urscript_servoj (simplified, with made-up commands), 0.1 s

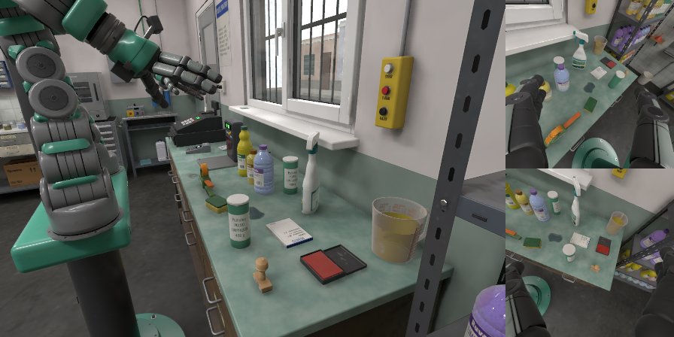R joints 82 -6 6 30 38 25 -23, 315 -469 419, 74 8 -67, 31 -92 23, 126, tips 0 -98 130, 12 97 132, -12 97 132. L joints 7 -8 7 37 65 14 -3, 416 8 397, 51 -71 -49, -75 -65 16, 126, tips 0 75 145, 12 -74 147, -12 -74 147. Camera 201 -1011 464, 38 86 -34, 91 -42 -4
right: servoj([1.4358, -0.0984, 0.1088, 0.5293, 0.6573, 0.4362, -0.4022])
right: rq_move(0)
right: set_thumb([0.000, -0.098, 0.130])
right: set_index([0.012, 0.097, 0.132])
right: set_middle([-0.012, 0.097, 0.132])
left: servoj([0.1137, -0.1478, 0.1145, 0.6402, 1.1268, 0.2417, -0.0456])
left: rq_move(0)
left: set_thumb([0.000, 0.075, 0.145])
left: set_index([0.012, -0.074, 0.147])
left: set_middle([-0.012, -0.074, 0.147])

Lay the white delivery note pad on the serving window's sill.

right: servoj([1.2775, -0.1006, -0.0127, 0.5267, 0.7393, 0.4061, -0.3248])
right: set_thumb([0.000, -0.096, 0.131])
left: servoj([0.1150, -0.1474, 0.1143, 0.6399, 1.1263, 0.2427, -0.0459])
